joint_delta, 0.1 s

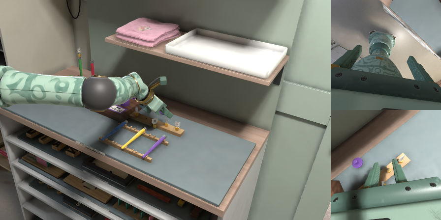R joints 61 94 -75 93 58 -57 -86, 430 -704 949, 42 -56 -71, -80 -60 1, 30. L joints 132 13 -87 100 164 -116 128, 349 -2 1213, 0 0 -100, 0 -100 0, 110. Torso joints 325. Base. Camera -634 -789 1609, 85 7 -52, 11 -99 5

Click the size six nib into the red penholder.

R484487486486469525522500 B500500500
